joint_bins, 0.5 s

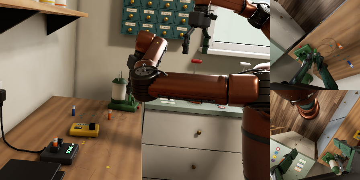R joints 135 45 -91 78 -51 97 -120, 510 13 342, 0 0 -100, 0 100 0, 138. L joints 81 44 -46 91 70 -100 46, 757 154 129, 28 -5 -96, 17 98 0, 13. Torso joints 272. Camera -209 1097 444, 69 -69 -22, -69 -72 9

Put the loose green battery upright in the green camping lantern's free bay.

128 128 128 128 128 128 128 255 146 98 117 78 119 140 115 0 128
